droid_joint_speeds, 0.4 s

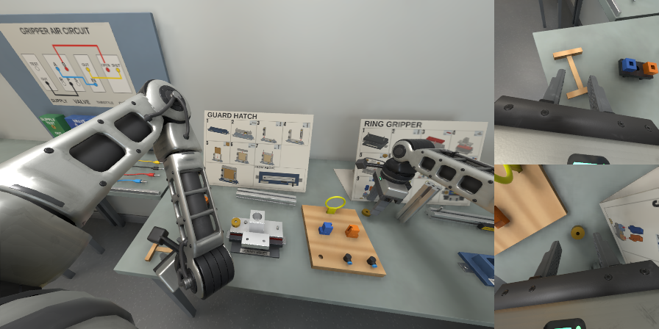R joints 80 21 -90 43 87 -81 112, 601 -217 58, 0 0 -100, 100 1 0, 53. L joints 98 17 -145 140 -108 98 -156, 232 284 66, 17 75 -64, 97 -23 0, 38. Torso joints 408. Base. Head 22 38. Camera 120 33 494, 73 30 -61, 38 -92 0

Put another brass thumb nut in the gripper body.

[-0.11, -0.10, 0.01, -0.19, -0.03, 0.10, -0.09, 0.52, 0.00, 0.00, 0.00, 0.00, 0.00, 0.00, 0.00, 0.66, 0.000, 0.000, 0.000, 0.000, 0.00, 0.00]
